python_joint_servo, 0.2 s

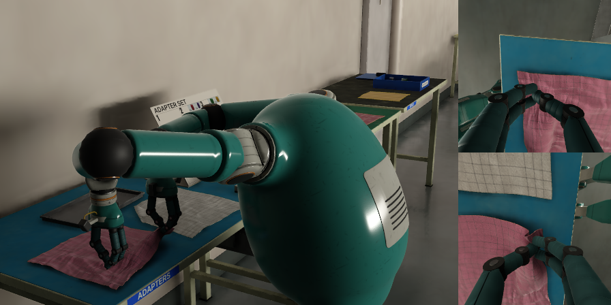R joints 105 15 -73 95 84 -91 -81, 354 128 859, -2 0 -100, -100 -4 2, 0, tips 0 -4 142, 12 4 145, -12 5 145. L joints 78 105 -70 133 -88 70 50, 342 353 860, -2 0 -100, 100 3 -2, 0, tips 0 4 144, 12 -4 146, -12 -4 146. Torso joints 424. Base. Camera -561 1276 1481, 50 -82 -28, -85 -52 -2
right.servo_j([1.827, 0.264, -1.279, 1.651, 1.462, -1.589, -1.422])
right.gripper.move(0.000)
right.move_thumb(0.000, -0.004, 0.142)
right.move_index(0.012, 0.004, 0.145)
right.move_middle(-0.012, 0.005, 0.145)
left.servo_j([1.365, 1.835, -1.228, 2.323, -1.533, 1.223, 0.879])
left.gripper.move(0.000)
left.move_thumb(0.000, 0.004, 0.144)
left.move_index(0.012, -0.004, 0.146)
left.move_middle(-0.012, -0.004, 0.146)
torso.move(0.424)
base.move(0.000, 0.000, 0.000)

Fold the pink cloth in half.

right.move_thumb(0.000, 0.012, 0.133)
right.move_index(0.012, -0.009, 0.138)
right.move_middle(-0.012, -0.010, 0.138)
left.move_thumb(0.000, 0.012, 0.145)
left.move_index(0.012, -0.012, 0.146)
left.move_middle(-0.012, -0.011, 0.147)
